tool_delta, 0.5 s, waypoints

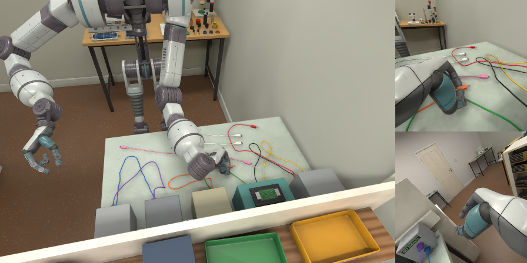R -533 782 471, 66 44 -62, -68 -1 -73, 12, tips 22 35 153, 23 80 155, 8 55 93. L 187 944 585, 54 84 -2, -4 0 -100, 0, tips 25 -42 132, 27 -70 135, 9 -54 87. Base. Camera 943, 3 76 65, 100 -4 0

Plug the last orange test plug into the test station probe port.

R500500500500500501501t500499501i500501500m500500500 L511499485500500500500t502480491i504517490m500500495 B500500500
